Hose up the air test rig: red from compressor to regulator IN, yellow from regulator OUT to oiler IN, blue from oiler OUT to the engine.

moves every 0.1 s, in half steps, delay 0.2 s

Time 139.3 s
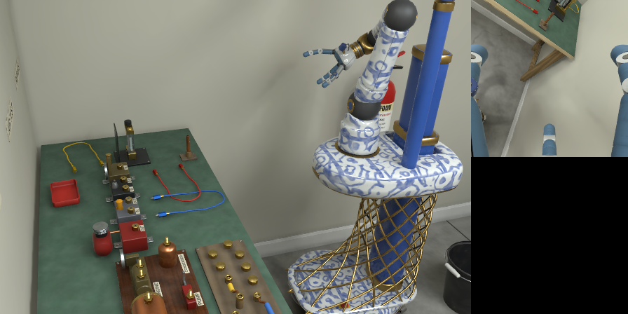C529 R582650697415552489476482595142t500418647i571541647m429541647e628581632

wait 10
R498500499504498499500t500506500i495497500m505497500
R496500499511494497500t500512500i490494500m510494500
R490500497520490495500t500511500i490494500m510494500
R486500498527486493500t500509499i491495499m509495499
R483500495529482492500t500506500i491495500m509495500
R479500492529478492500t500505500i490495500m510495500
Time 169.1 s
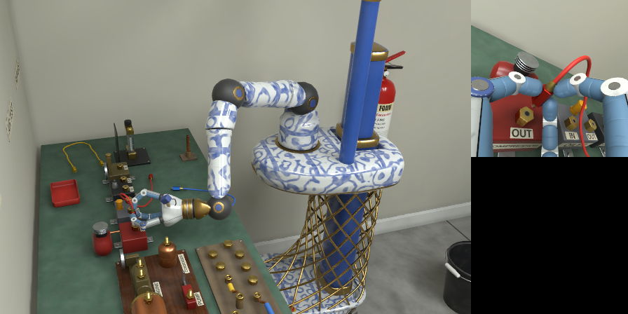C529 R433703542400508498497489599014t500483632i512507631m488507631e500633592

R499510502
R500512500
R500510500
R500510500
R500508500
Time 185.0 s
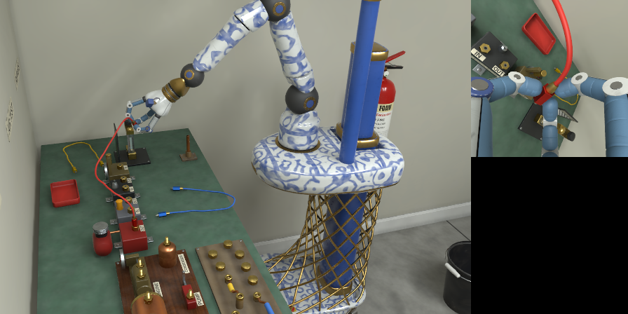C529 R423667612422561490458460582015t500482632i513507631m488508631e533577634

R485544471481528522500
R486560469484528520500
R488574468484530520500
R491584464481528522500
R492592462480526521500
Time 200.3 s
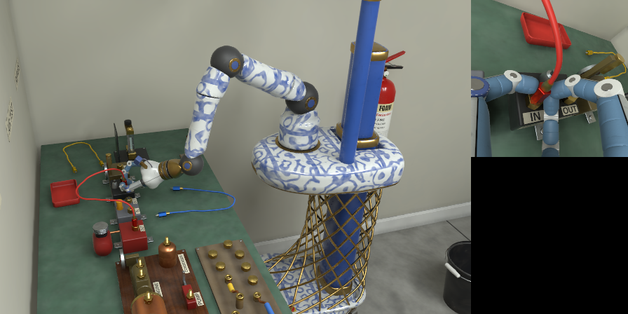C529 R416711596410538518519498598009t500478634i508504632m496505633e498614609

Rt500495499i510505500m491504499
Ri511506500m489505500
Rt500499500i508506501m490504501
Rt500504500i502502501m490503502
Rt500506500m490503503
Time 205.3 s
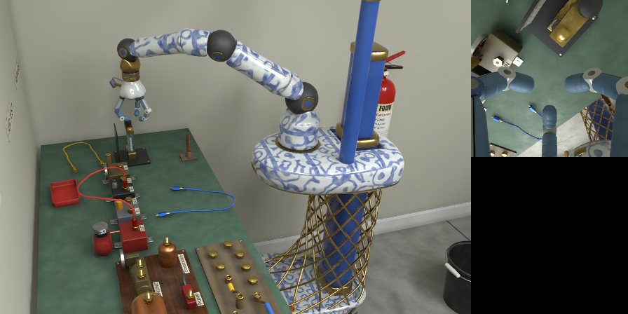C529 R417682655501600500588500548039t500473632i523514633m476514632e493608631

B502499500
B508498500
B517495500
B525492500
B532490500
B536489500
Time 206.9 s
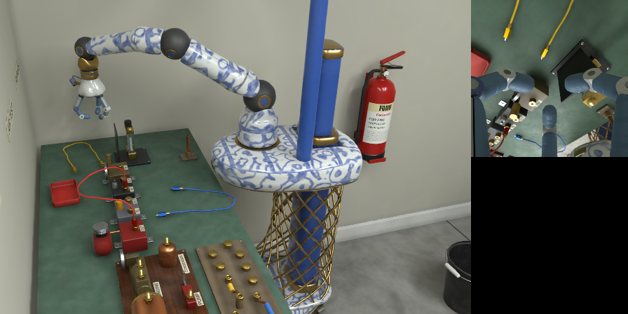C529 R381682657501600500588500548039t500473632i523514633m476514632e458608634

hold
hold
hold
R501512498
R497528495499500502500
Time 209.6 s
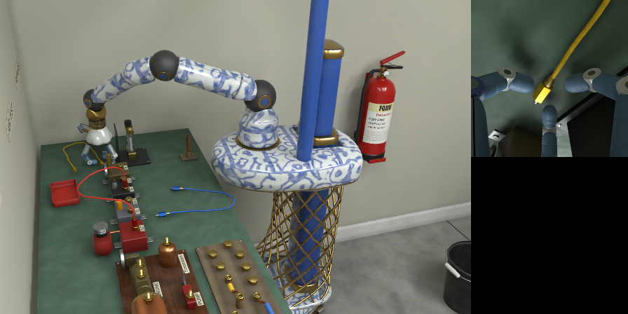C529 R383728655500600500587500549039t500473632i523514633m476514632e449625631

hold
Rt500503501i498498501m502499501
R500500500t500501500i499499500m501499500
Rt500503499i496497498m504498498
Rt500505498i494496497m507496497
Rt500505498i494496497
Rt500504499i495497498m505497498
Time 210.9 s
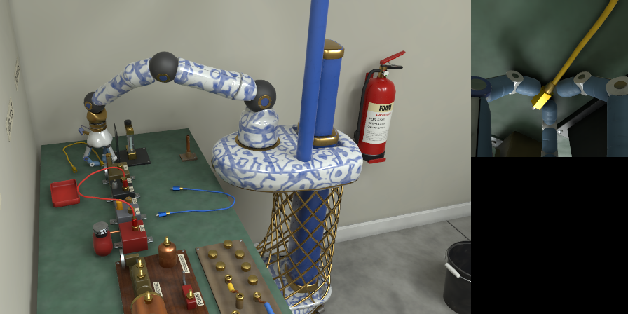C529 R383730655500600500587500549022t500480632i515509631m484510631e449626631

Ri496498500
Ri496498500
Ri496497500
Ri496497500
Ri498499500
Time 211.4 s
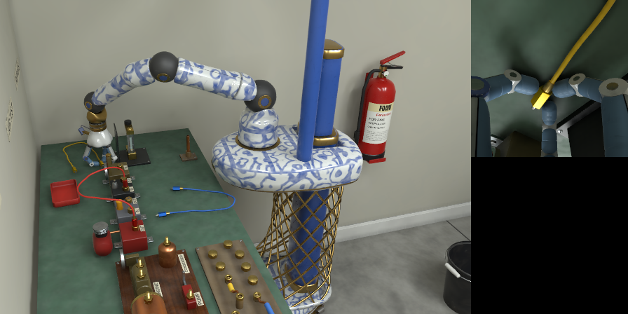C529 R383729655500600500587500549021t500478632i511506633m481511632e449626631

Rt500503499i498499498m503499499
Rt500506498i496498496m506497497
Rt500507497i495496495m507496496
R500500500
Rt500504499i498496499m501499500
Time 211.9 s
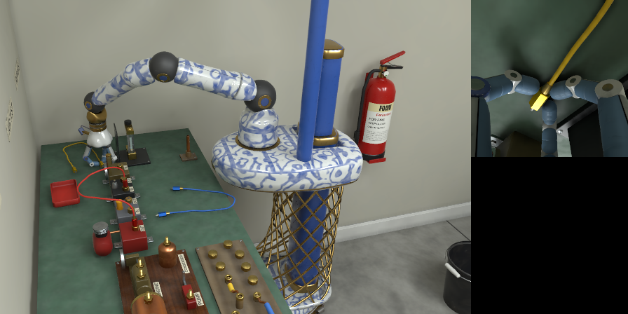C529 R383730655500600500587500549016t500480632i507505632m484510632e449626631

hold
Rt500504498
Rt500503498i499497499
Rt500501500i500499500
Rt500499500i501500500
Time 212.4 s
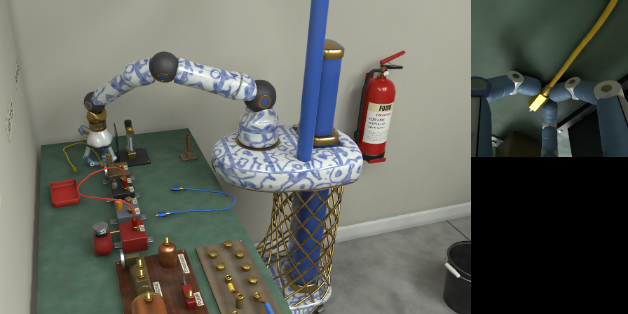C529 R383729655500600500587500549012t500481632i505505631m487508630e449626631

Rt500499500i501500500m499501500
Rt500498500i502501500m498501500
Rt500497500i503501500m497502500
Rt500494500i508504500m494503500
Rt500491500i515507500m492504501
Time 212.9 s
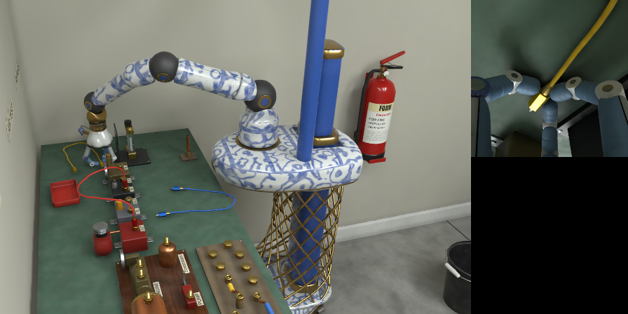C529 R383729655500600500587500549014t500479632i506506631m486509630e449626631

Rt500492501i513506501m494503502
Rt500494501m497501502
hold
hold
Rt500499501
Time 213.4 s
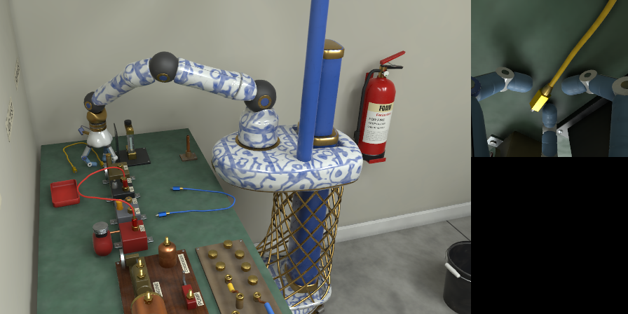C529 R383730655500600500587500549036t500471632i521512632m478513632e449626631

Rt500502501
hold
Rt500503500
Rt500504500
Rt500503499i498498499m503499499
Rt500504499i495497498m506497498
Rt500505498i493496497m507496496
Rt500500501i502501501m497501501
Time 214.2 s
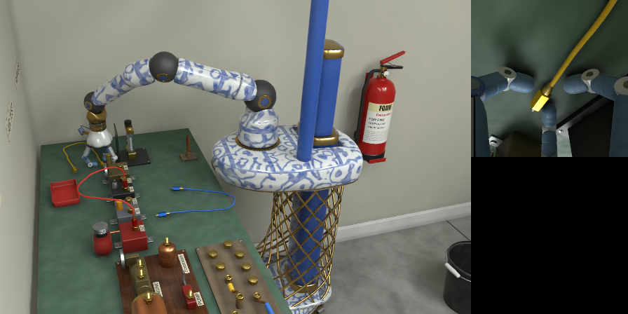C529 R383729655500600500587500549035t500474632i521513632m479512632e449626631

hold
hold
R502500494
R503500490
Rt500498501
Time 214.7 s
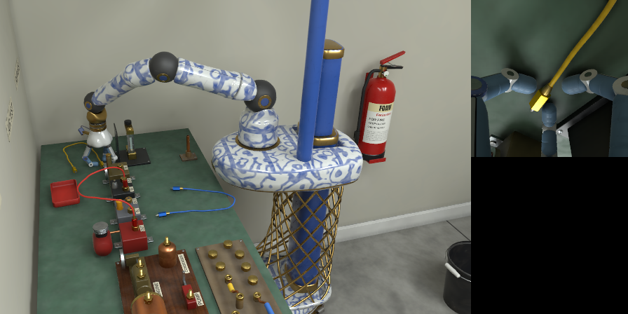C529 R383730655500600500587500549033t500476632i521512632m479512632e449626631

hold
hold
Rt500501500i499500500m501500500
Rt500503499i497498498m504498498
Rt500505498i494496497m507497497
Rt500506498i493496497m507496497
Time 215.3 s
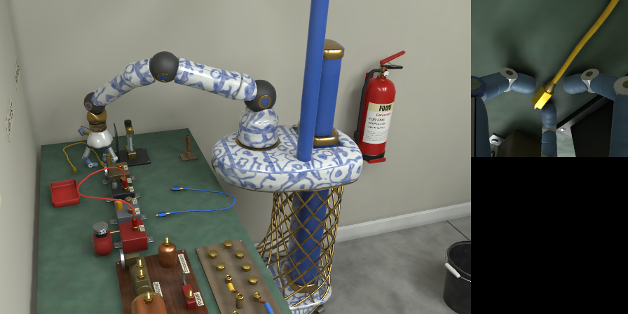C529 R383729654500600500587500549034t500475632i522513632m478512632e449626630

hold
Rt500498502i503502503m497502503
Ri500500503m497502503
Ri499499503
Ri497498501
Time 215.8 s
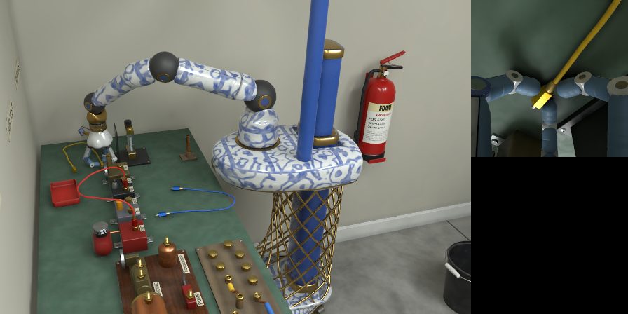C529 R383730654500600500587500549024t500479632i517510631m483510631e449626630

Ri496498500
Ri496498500
Ri496498500
Ri496498500
Ri496497500
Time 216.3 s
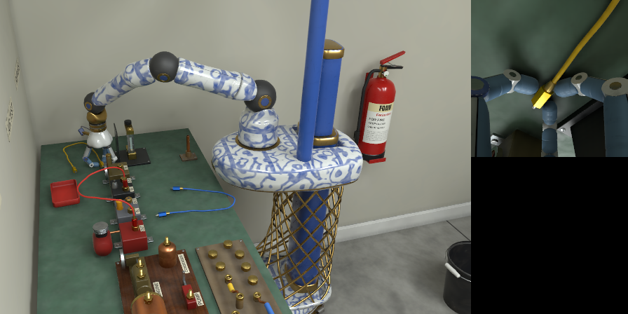C529 R383729654500600500587500549022t500478632i512507632m482511632e449626630

Ri496497500
Ri496497500
Rt500502499i499499498m502499499
Rt500505498i497498497m505497498
Rt500507497i495497495m507496496
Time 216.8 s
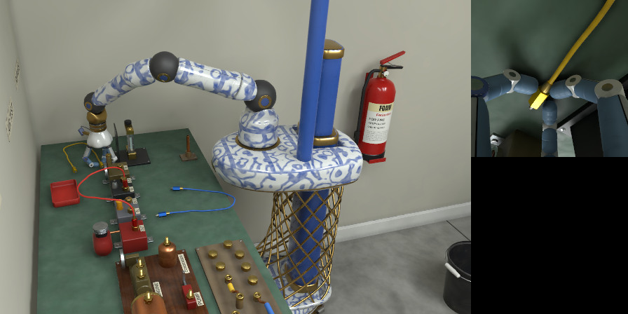C529 R383729654500600500587500549019t500477632i507504633m482511632e449626630

hold
Rt500506498i495495497m505497498
Rm502498499
Rt500506498i497494498
Rt500506497
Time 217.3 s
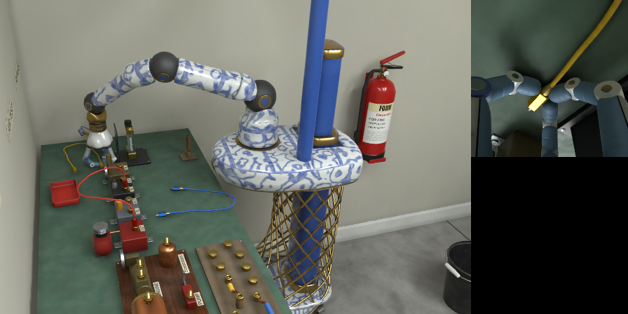C529 R383730654500600500587500549010t500481632i505505631m489507629e449626630

Rm501499500
Rt500503499i499497499
Rt500499500i500500499m500500499
Ri501500500m499500500
Rt500498500i502501500m498501500
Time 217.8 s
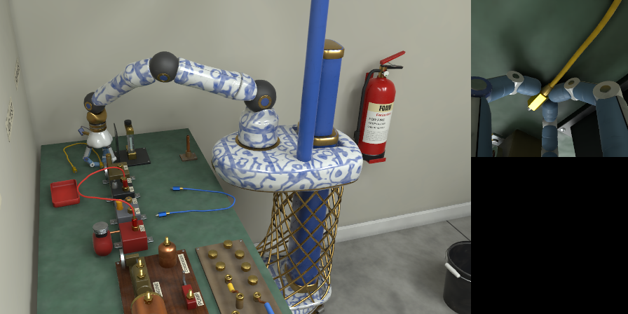C529 R383729654500600500587500549010t500481633i504505631m489507630e449626630

Rt500498500i502501500m497501500
Rt500497500i503501500m497502500
Rt500493500i512505501m493504502
Rt500493500i514506501m493504502
Rt500493501i511505501m495502502
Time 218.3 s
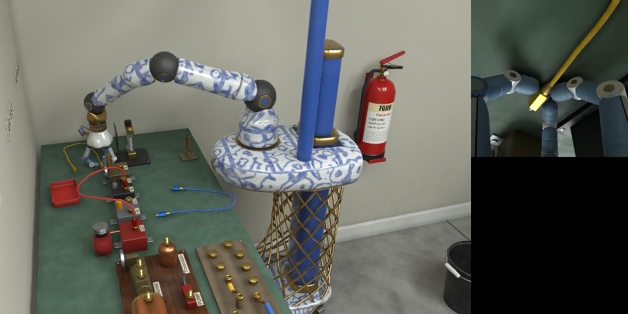C529 R383730654500600500587500549017t500478632i507507631m486509629e449626630

Rm497501502
hold
Rt500499501
Rt500500501i501500500
Rt500497500
Rt500501500
Rt500502500
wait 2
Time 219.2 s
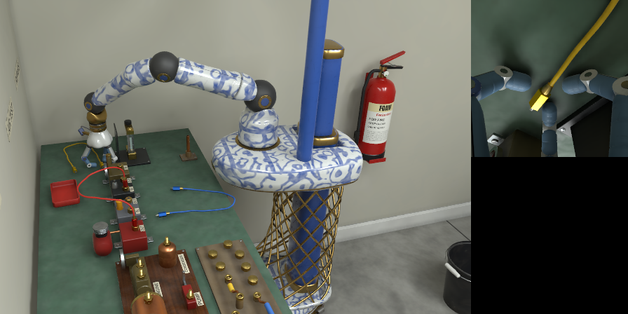C529 R383729654500600500587500549036t500470632i521512632m480512632e449626630

Rt500502500i500499500m501500500
Rt500504499i497498498m503498498
Rt500505498i494496497m506496497
Rt500506498i493496496m507496496
Rt500500502i503502502m497502502
Rt500499502i505503503
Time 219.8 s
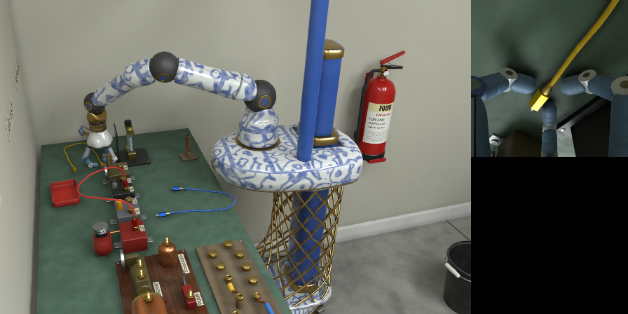C529 R383730654500600500587500549028t500476631i518510631m482510631e449626630

hold
R500498500t500498501
R501498496
R505498491
R505498491
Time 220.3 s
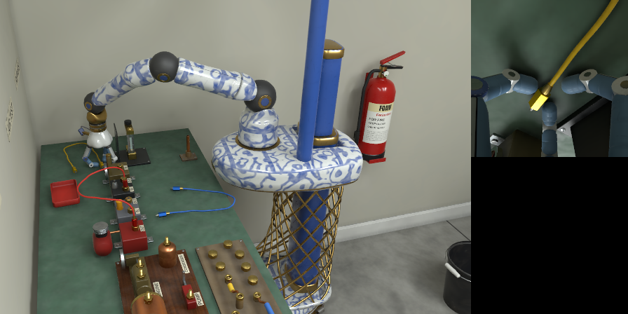C529 R383729654500600500587500549031t500477632i520512632m480512633e449626630

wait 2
R500500500
hold
Rt500506500i496498500m504497500
R499500502
Rt500506500i496498500m505497500
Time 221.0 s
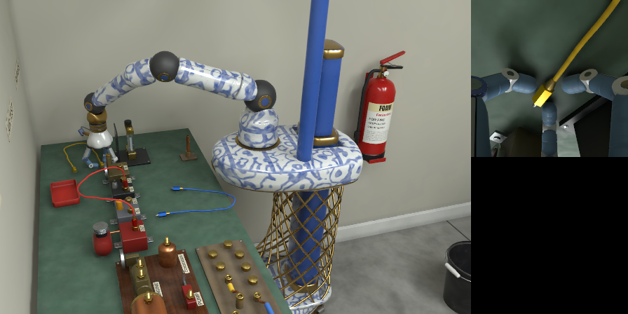C529 R384729652500600500587500549032t500476633i521512633m479512633e450625629

Rt500504500i496497500m505498500
Rt500498500i496497500m501500500
Ri496497500
Rt500501499i499499499m502498499
Rt500505498i497498497m505496497
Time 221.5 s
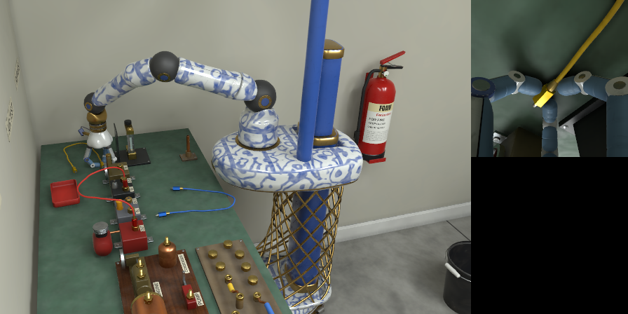C529 R384729652500600500587500549020t500481633i515509633m485510633e450625629

Rt500507497i495497496m508495495
R500498500i494497496
R500494500t500506497
R500490500t500507497i497497498m503496499
R500486500t500507496
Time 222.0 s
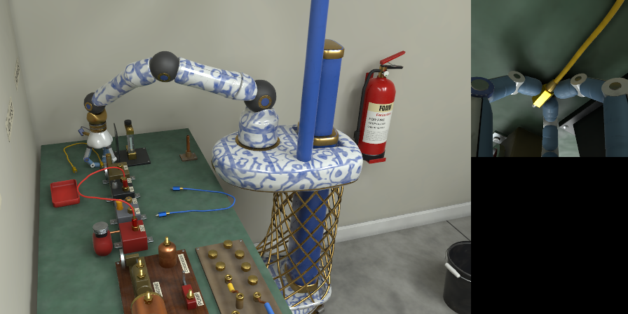C529 R384729652500600500587500549014t500482633i511507631m489508630e450625629

R500482500i498496499
R500478500
R500478500
R500482500
R500488500
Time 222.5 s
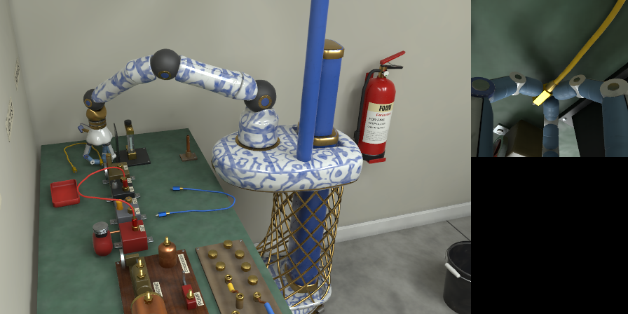C529 R384725652500600500587500549012t500483632i510507631m490508631e451623629

hold
hold
R500498500
Rt500506496i499495498m501495498
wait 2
R497496503501500504500
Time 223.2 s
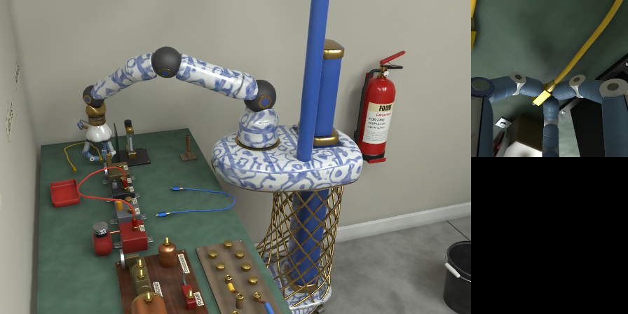C529 R384723652500600500587500549012t500483632i510507631m490508631e451622629

R492488508504500509500
R479476515510498517500
R464468525514498523500
R454460531517498528500i499495498m500495499
R449456536518496532500
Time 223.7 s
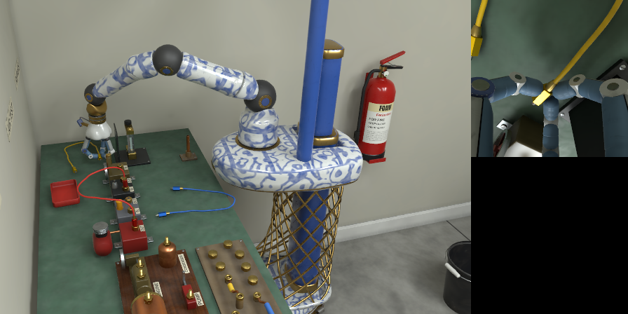C529 R381720654493600503587504550012t500483632i510507631m490508631e453619628

R448454531520494533500
R448450529520494533500
R452450524520494533500
R455448521520494533500
R460446516520492533500
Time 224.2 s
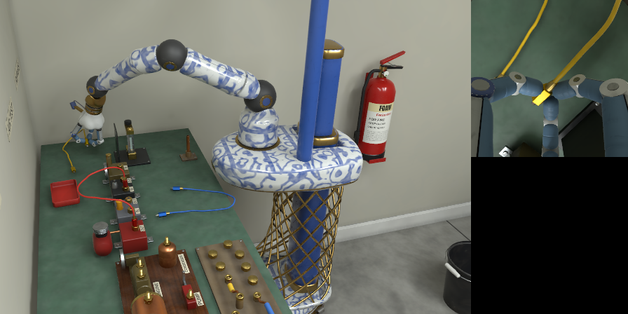C529 R368709663467593518582518554012t500483632i510507631m490508631e456614625

R464446511520492533500
R469446508521492531500t500507495i500495498m499495499
R472446503521490531500
R478444496521488531500
R486446492521488531500
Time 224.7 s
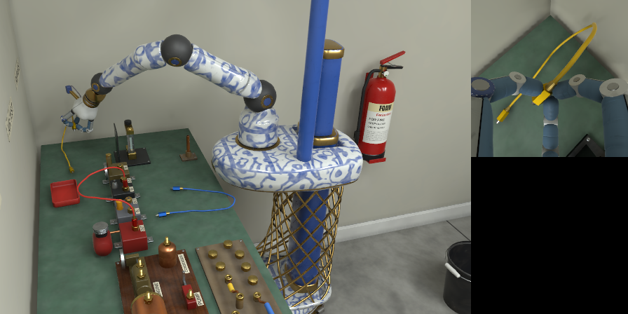C529 R358696667443577529572529563012t500483632i510507631m490508631e460610622

R494448486521488529500
R500452479523488529500
R510454472523486529500
R520458466522486527500
R530464459522484527500
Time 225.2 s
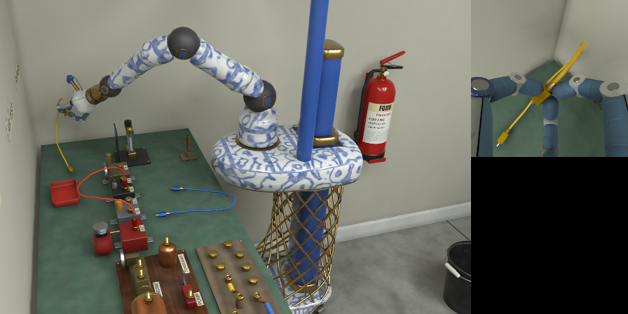C529 R353680664421551535555533577012t500483632i510507631m490508631e466603620

R542472452522482525500
R555482443523478523500
R565492437523478521500
R573502433522476519500e526498466
R577512430521476514500e523502463
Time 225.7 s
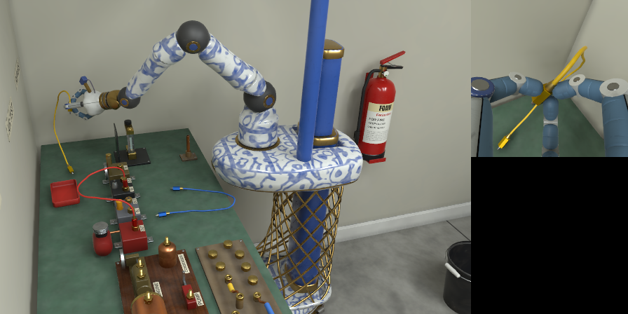C529 R362671653407525529535527590012t500483632i510507631m490508631e474597616

R581522431520474510500e518508464
R583530434519474507500e513514462
R578538436517474505500
R576544436518474503500
R575550438518472503500
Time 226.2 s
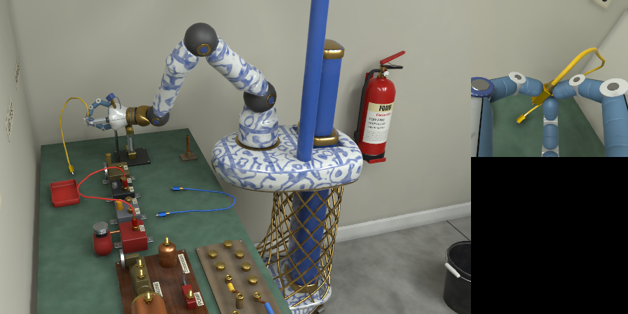C529 R380673636401511512514514598012t500483632i510507631m490508631e480598608

R572554441518470503500
R567562444516470500500e489562449
R563568445515470500500e488572447
R554570448513472499500e484580452
R543568458512474501500e482580460
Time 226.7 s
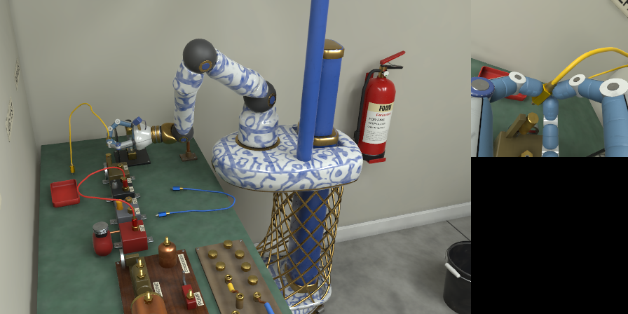C529 R402687618401508487487497599012t500483632i510507631m490508631e479608597

R529556471508480500500e485568473
R516542481505488497500e490544485
R506522493
R501508498
hold
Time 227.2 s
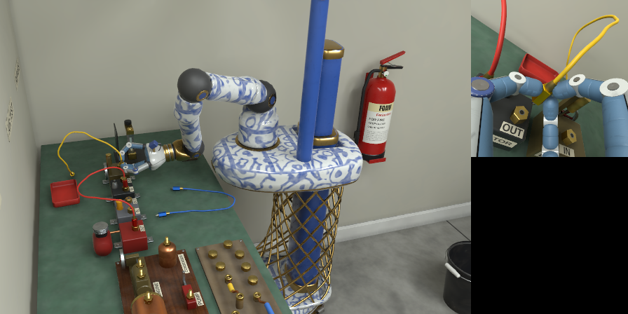C529 R412702607406510469468488594012t500483632i510507631m490508631e476625588

hold
hold
hold
hold
hold
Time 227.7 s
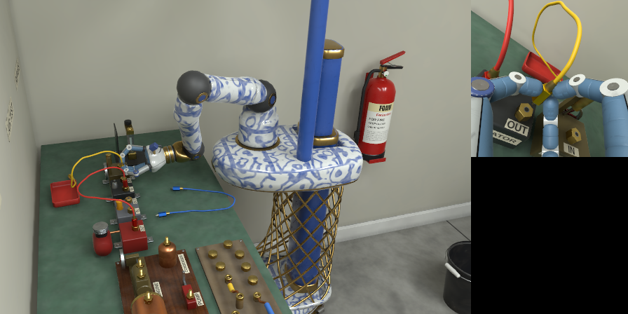C529 R412703607406511468467488594012t500483632i510507631m490508631e475626587

hold
hold
hold
hold
hold
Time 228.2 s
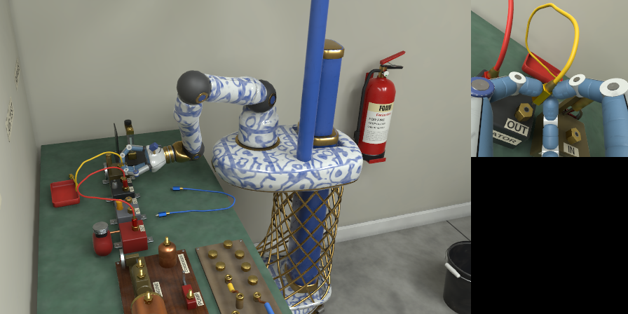C529 R412703607406511468467488594012t500483632i510507631m490508631e475626587

R500506500
R500512500
R500514500
R500512500
R500512500
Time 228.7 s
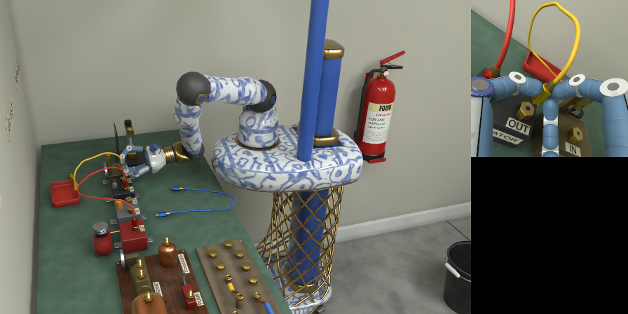C529 R412704607406511468467488594012t500483632i510507631m490508631e475627587

R500510500
R500510500
R500508500
hold
hold
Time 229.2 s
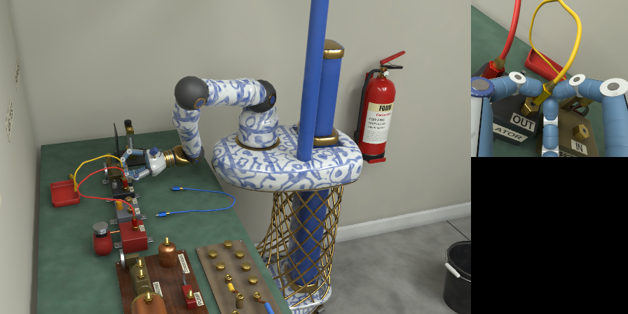C529 R412707607406510468467488594012t500483632i511506631m490508631e474630587

hold
hold
R502504501t500513491i491491492m506490493
R501506502499500498500t500520485i482487483m516485484
R499508502497500497500t500524480i478484476m521482477
R499512502497500497500
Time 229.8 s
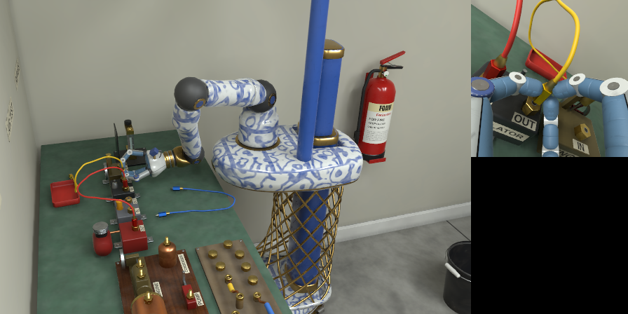C529 R412708607406510468467489594012t500483632i511506631m490508631e473631587

R501514502497500497500t500523480m513482481
R501516504m511481483
R501518504497500495500m510481483
R501520504t500522483i476487475m516484477
R501518504499500498500
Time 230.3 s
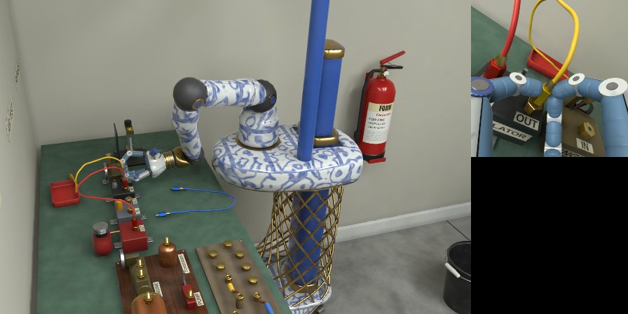C529 R412709607406511468467492594009t500484632i511506630m498508629e472631588

R501518502499500498500
hold
R501518504
hold
hold
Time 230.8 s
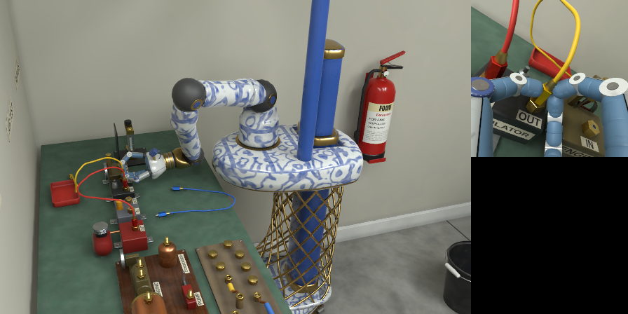C529 R412710607406511467467495594009t500484632i511506631m499509629e471632588

R501512502
R499506502e506502493
R500500500
R500496500
R500496500
hold
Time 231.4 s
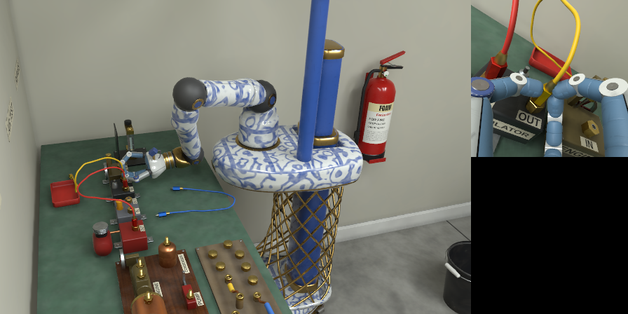C529 R412710607406512468467495594009t500484632i510506630m498509629e472631588

R500498500500500500500
hold
Rt500517488i482488483m513486483
Rt500506496i493495495m505495495
Rt500499500i500500501m500500501
Rt500499500i501500500m499501500
Rt500498500i502501500m498501500
Rt500498500i502501500
Rt500495500i505502500m494502500
Ri507503501m490502502
Rt500498500i505502501m489501502
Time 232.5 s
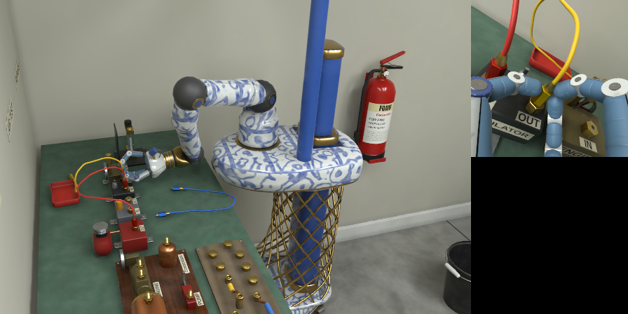C529 R412709607406512468467495594013t500482632i511508631m496510630e472631588

Rt500501501m492499502
Rt500502501
Ri500500501m497499501
R500500500m497499501
R500498500
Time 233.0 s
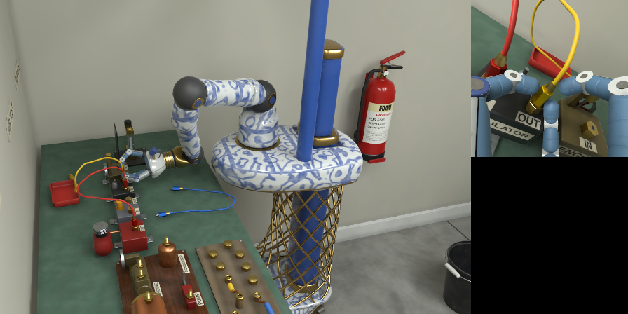C529 R412709607406512468467495594024t500479633i517510632m485511632e472631588

hold
R502498501m498499501
R504496501i501500500
R508492502m498499500
R512490503t500497500i503501500m497500500
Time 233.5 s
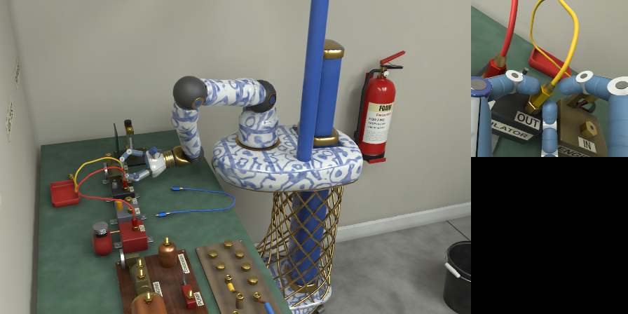C529 R412709607406513468467495594025t500480633i517510633m482511633e472630588

R517486505t500496500i503502500m496501500
R523482508t500498500i502501500m498501500
R520482516t500495500i504503500m497503500
R514486525t500496500m498503499
R502496538504506499500e493506504
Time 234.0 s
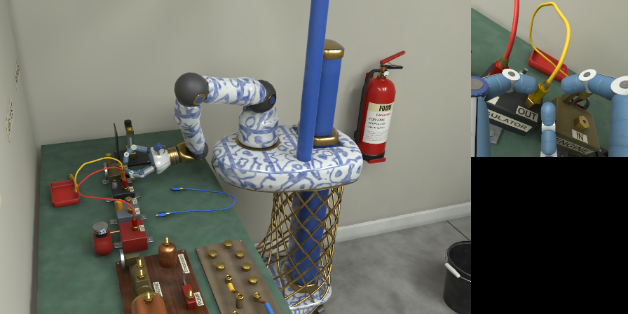C529 R416705608406513468467495594031t500477633i520512633m478511633e474628588

R493506548511512499500
R487510548518518497500
R482506543523524492500
R476492541526526489500
R472476540527524485500
